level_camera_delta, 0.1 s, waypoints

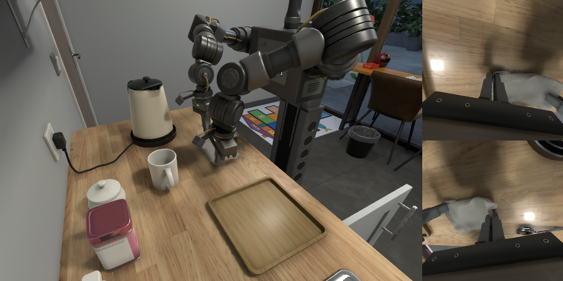R -18 412 699, 9 98 -16, -48 19 86, 3. L 22 441 557, -8 98 19, -37 -20 90, 6. Camera 463, 0 54 84, 100 1 0

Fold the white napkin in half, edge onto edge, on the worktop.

R500500499500500500497 L500500500500499500495
